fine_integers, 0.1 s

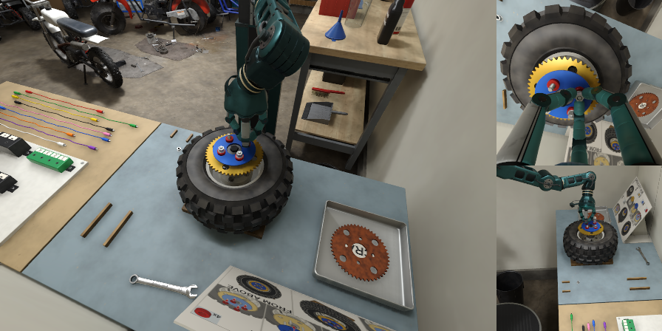R 591 85 221, 0 0 -100, 33 94 0, 11, tips 0 -14 153, 12 7 153, -12 7 153. Base. Camera 998 177 615, -62 -13 -77, -22 98 1
59119,8463,22141,-5276,-30951,3,1124,0,-1355,15329,1247,720,15253,-1197,691,15350,0,0,0

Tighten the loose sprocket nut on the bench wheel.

59126,8467,22031,-780,-31387,8,1448,0,-1485,15317,1447,820,15153,-1330,752,15350,-14,0,0
